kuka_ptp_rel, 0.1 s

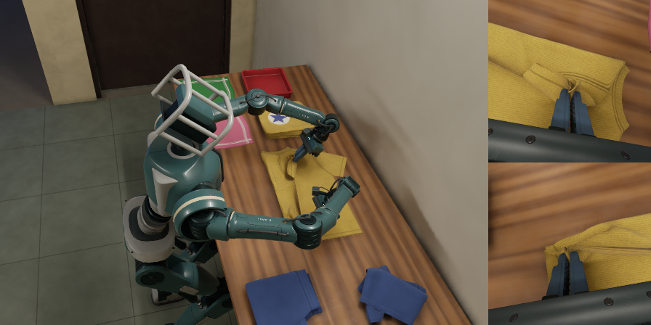R joints 98 28 -109 73 -55 104 -137, 437 -177 50, -59 -1 -81, 1 100 -1, 4. L joints 96 10 -113 43 -51 112 -149, 501 141 63, -60 1 -80, 0 100 1, 5. Torso joints 253. Base. Camera -114 -1090 1384, 22 67 -71, 96 -26 5

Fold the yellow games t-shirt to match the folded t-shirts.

R: PTP_REL {A1 0.68, A2 1.41, A3 0.34, A4 2.64, A5 -0.17, A6 -0.87, A7 1.07}
R: GRIP(6.5)
L: PTP_REL {A1 1.74, A2 2.24, A3 0.60, A4 5.35, A5 0.43, A6 -1.13, A7 2.92}
L: GRIP(6.6)
